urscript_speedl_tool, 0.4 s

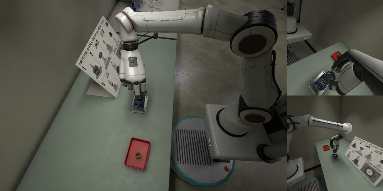R -14 557 390, 1 100 -1, 14 -1 -99, 42, tips 21 34 176, 34 97 178, 9 97 178, -14 61 79, -31 60 72. Base. Camera 722, 1 85 53, 100 -1 0

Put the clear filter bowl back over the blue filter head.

speedl(in_tool([-0.001, 0.000, 0.088, 0.00, -0.01, 0.00]), a=5)
rq_move(204)
set_thumb([0.000, 0.000, 0.000])
set_index([0.000, 0.000, 0.000])
set_middle([0.000, 0.000, 0.000])
set_ring([0.000, 0.000, 0.000])
set_little([0.000, 0.000, 0.000])
set_base([0.000, 0.000, 0.000])
